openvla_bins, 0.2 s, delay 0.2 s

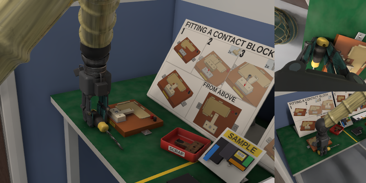R -128 75 1037, -6 89 45, 85 -19 49, 33. Base. Camera 529, 4 -91 -42

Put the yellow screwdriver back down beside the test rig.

128 128 128 128 128 128 100 128 128 128
